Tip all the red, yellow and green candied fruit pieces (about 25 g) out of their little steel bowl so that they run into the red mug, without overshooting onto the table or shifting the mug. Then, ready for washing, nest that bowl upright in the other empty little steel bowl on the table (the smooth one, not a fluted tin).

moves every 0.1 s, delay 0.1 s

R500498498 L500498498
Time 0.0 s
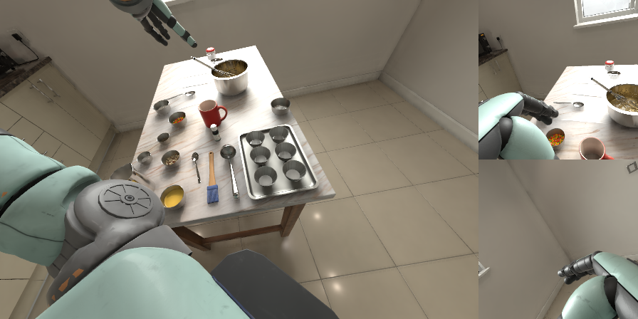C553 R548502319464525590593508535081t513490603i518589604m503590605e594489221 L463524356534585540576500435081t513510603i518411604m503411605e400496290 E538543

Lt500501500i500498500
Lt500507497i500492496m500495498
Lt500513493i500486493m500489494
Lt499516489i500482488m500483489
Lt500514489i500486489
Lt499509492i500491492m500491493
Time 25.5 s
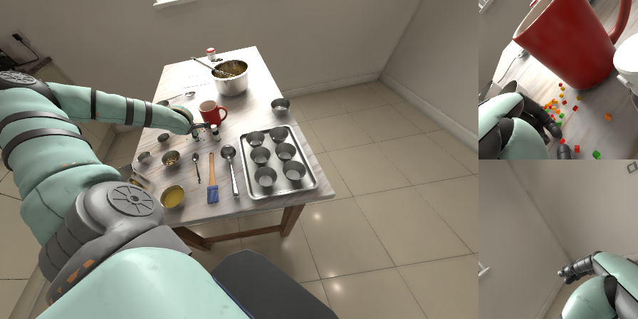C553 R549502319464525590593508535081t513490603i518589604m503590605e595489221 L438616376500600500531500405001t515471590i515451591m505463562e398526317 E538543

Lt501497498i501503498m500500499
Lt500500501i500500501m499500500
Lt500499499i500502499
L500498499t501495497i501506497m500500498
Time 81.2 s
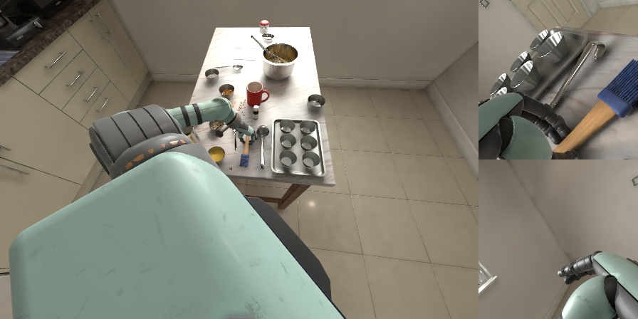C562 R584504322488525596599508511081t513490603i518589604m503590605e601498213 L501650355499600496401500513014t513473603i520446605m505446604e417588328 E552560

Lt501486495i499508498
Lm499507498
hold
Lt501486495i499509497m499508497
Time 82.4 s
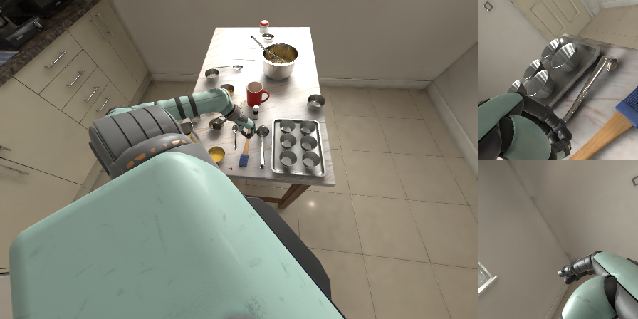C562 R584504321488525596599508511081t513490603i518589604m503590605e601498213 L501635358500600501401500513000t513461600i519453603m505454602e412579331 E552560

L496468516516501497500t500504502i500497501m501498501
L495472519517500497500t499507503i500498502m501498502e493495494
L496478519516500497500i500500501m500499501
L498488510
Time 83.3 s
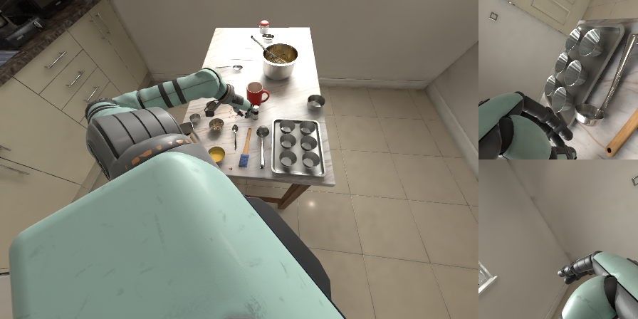C562 R584504322488525596599508511081t513490603i518589604m503590605e601498213 L499620369506596529401502514006t512470605i520451605m505451605e409575329 E552560

Lt500529501i497470501m499514472
Lt501532498i495468497m500509464
Lt501526496i496478496m501501472
Li496488497
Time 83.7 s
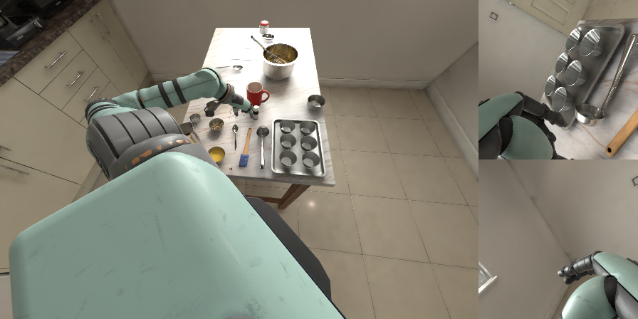C562 R584504322488525596599508511081t513490603i518589604m503590605e601498213 L499620369506596529401502514045t513500606i516418606m505465571e409575329 E552560

Lt500507498m500499495
hold
L500499498t500494501i499503501
L500501496499500500500t500490499i499507500
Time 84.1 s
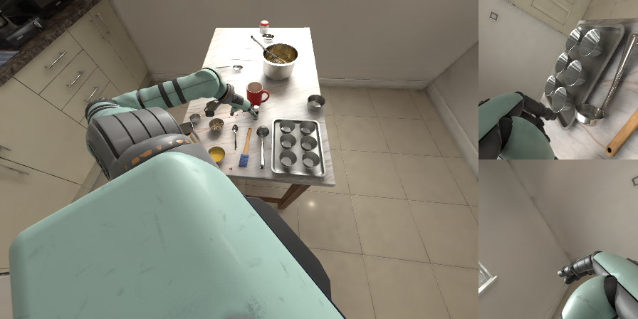C562 R584504322488525596599508511081t513490603i518589604m503590605e601498213 L499621369506596529401502514059t513510603i513412604m505464563e409576329 E552560

L501504493498500500500t500487494i500512493
L502508490496501501500t500487487i500512489
L503512487494501501500t500490488i500510487
L504515485493501501500t500489492i500510492
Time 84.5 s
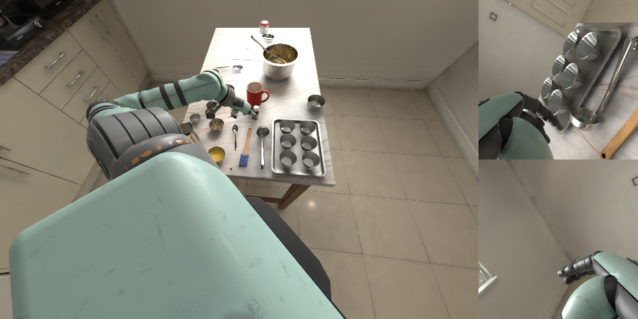C562 R584504322488525596599508511081t513490603i518589604m503590605e601498213 L499623366505597525401502515038t513495598i513426599m505464562e409576329 E552560

L504517485493501501500t500490497i501510497
L503518486492501501500t500497499i500502499
L503519487491502501500t500495499i500504499m500500498
L503520489491502501500t500498500i500503500m501500500
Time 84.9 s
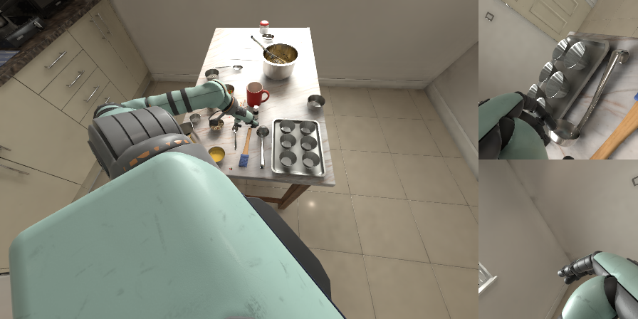C562 R584504322488525596599508511081t513490603i518589604m503590605e601498213 L501633359504599512401502516022t513485591i513436591m505464562e412580330 E552560

L502521491491501501500
L501520493493501501500t500499500m500500501
L501517496496501500500t500498499i500504499e507514496
L500513497t501500500i500501500
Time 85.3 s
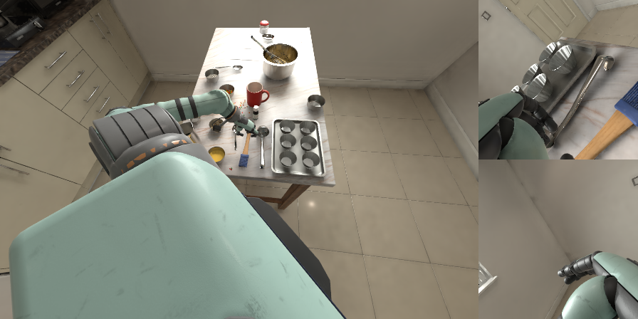C562 R584504322488525596599508511081t513490603i518589604m503590605e601498213 L502641356503600501402502518018t513482591i514440592m506464562e415584330 E552560

L500508498t500499499i500503499
L500503498t501500500i500499500
hold
Lt500500501
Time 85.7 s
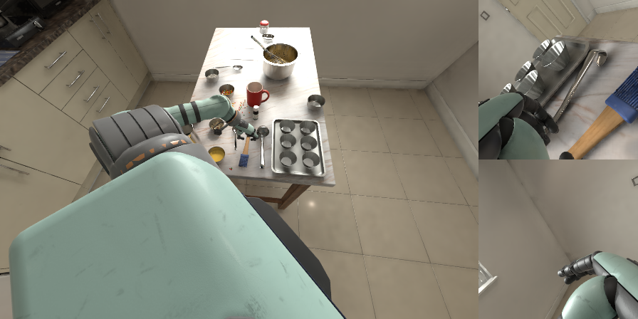C562 R584504321488525596599508511081t513490603i518589604m503590605e601498213 L502646355503600499402503519016t514481590i514442591m505464562e416587328 E552560

hold
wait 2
L500502499
L500506499
L500509499
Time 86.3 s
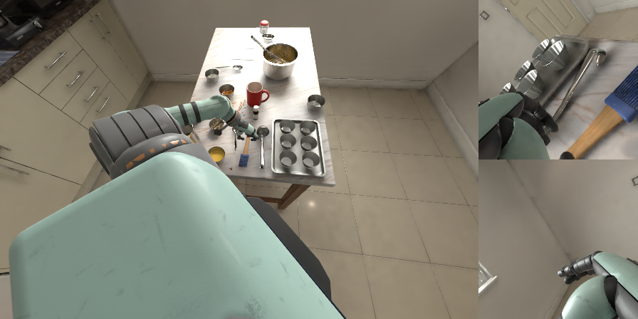C562 R584504322488525596599508511081t513490603i518589604m503590605e601498213 L502647355503600500402503519016t514481591i514441591m505464562e416588328 E552560

L500511499
L500510499
L500507499
L500504499
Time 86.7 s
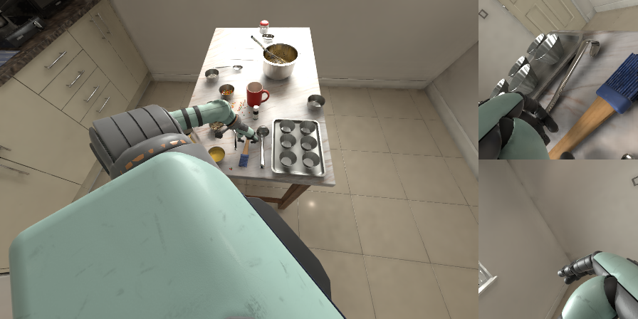C562 R584504322488525596599508511081t513490603i518589604m503590605e601498213 L502652355503600499402503519016t514481591i514441591m505464562e418590327 E552560

L499502499
hold
hold
Lt500498500i500502500
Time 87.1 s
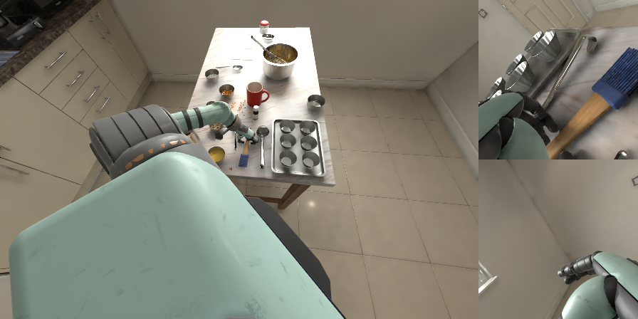C562 R584504322488525596599508511081t513490603i518589604m503590605e601498213 L502654355503600499402503518015t514480590i514441591m505464562e418591326 E552560

Lt501495500i501504500
hold
Li500504500
Li500504500
Lt500499500i500504500
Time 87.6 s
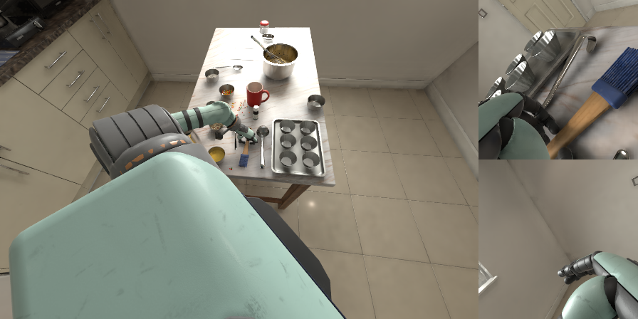C562 R584504322488525596599508511081t513490603i518589604m503590605e601498213 L502654355503600500402503518009t514476590i515445591m505464562e418591326 E552560

Lt500498500i500504500
Lt500497500i500504500
Lt500501500i500501500
Lt500499499i500502499m500500498
Lt500498498m500500497
Lt501496499i501504499
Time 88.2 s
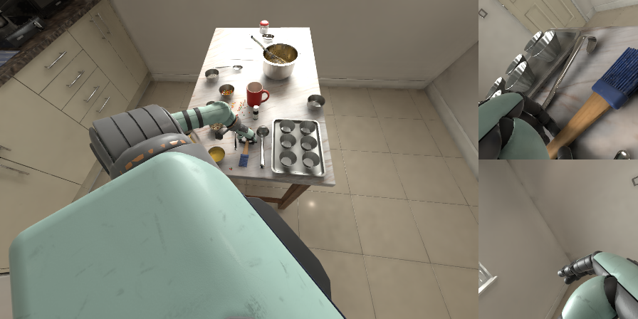C562 R584504322488525596599508511081t513490603i518589604m503590605e601498213 L502654355503600499402503518006t514475590i515449591m505464561e418591326 E552560

Lm500500497
hold
Lm500500497
hold
L500497498502500500500m500500498
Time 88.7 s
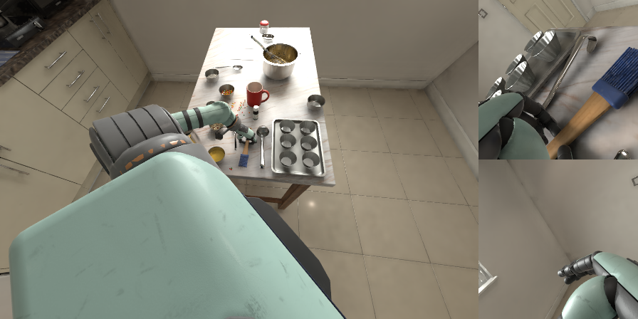C562 R584504322488525596599508511081t513490603i518589604m503590605e601498213 L502654355503600499402503518005t515474590i515449591m505464557e418591326 E552560

L500494499504499500500
L499492500505499499500
L499490500507500498500m500499499
L499487503511499497500
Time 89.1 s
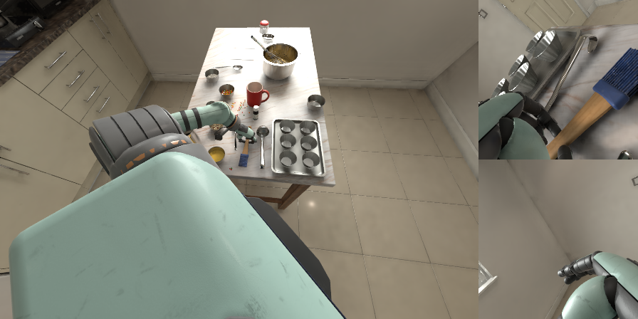C562 R584504321488525596599508511081t513490603i518589604m503590605e601498213 L502651356504600506402503518005t515474590i515449592m505464556e417591325 E552560

L498484506515499497500
L499481509517499497500
L499481511517498497500
L498482514517498497500
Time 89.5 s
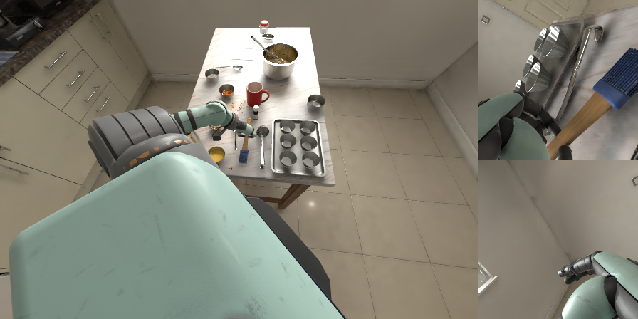C562 R584504322488525596599508511081t513490603i518589604m503590605e601498213 L501645360508596528402503517006t515474590i515449592m505463555e413590321 E552560

L498482515517498497500
L499483516517498497500e500510485
L499483517517499498500e502511486
L499484516517499498500e503511486
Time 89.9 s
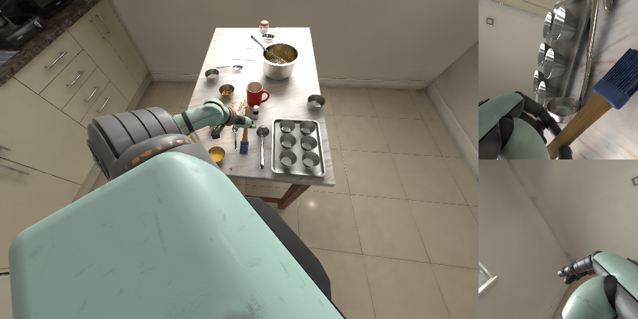C562 R584504322488525596599508511081t513490603i518589604m503590605e601498213 L501637368511585552401504515006t515474590i515449592m505463555e411593315 E552560

L499485515517498497500t500496499i500504498m500500499e503511486
L499485514518498498500
L499485512518498498500
L499485510517498498500
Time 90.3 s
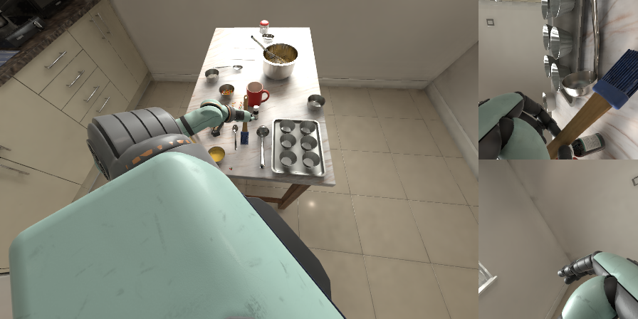C562 R584504322488525596599508511081t513490603i518589604m503590605e601498213 L501629377512566574401503514006t515474590i515449592m505463554e413598308 E552560

L499486507517498498500
L499487503518498498500
L499488500518498498500
L499490496517499498500
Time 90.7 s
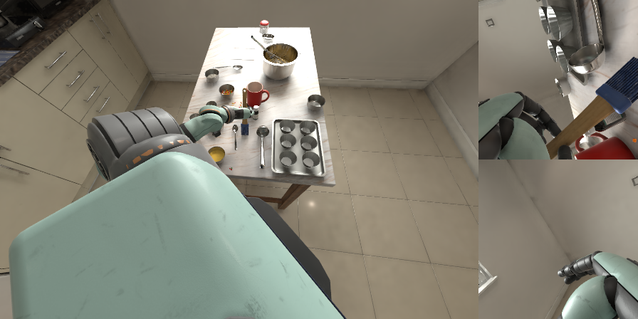C562 R584504322488525596599508511081t513490603i518589604m503590605e601498213 L500624380512547588401503512006t515474590i515449592m505463554e415603301 E552560

L499492492515499499500
L499494492512499499500
L499496493508499499500
L499498495504499500500
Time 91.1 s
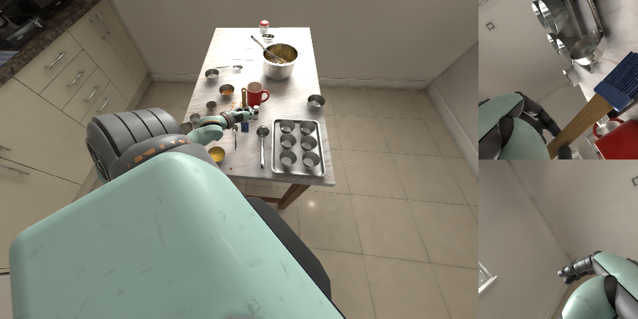C562 R584504322488525596599508511081t513490603i518589604m503590605e601498214 L500621378511527596401502511006t515474590i515449592m505463554e418607290 E552560

hold
hold
L497494506500501499500
L494490515
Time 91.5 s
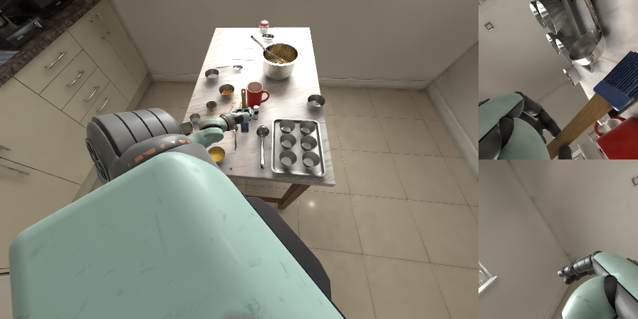C562 R584504322488525596599508511081t513490603i518589604m503590605e601498214 L500621378511526596401502511006t515474590i515449592m505463554e419608289 E552560

L490487528501502500500
L489486538501503500500
L490489545501503500500
L493492549501504500500
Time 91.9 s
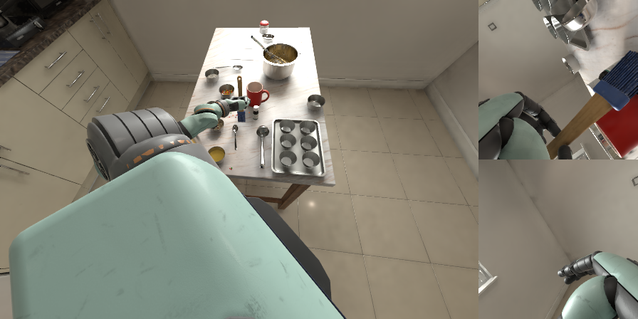C562 R584504322488525596599508511081t513490603i518589604m503590605e601498214 L496616392515525596401503515006t515474590i515449592m505463554e413601303 E552560

L496495551501504500500
L499498551501503500500
L503502549501503500500
L506505547500503500500
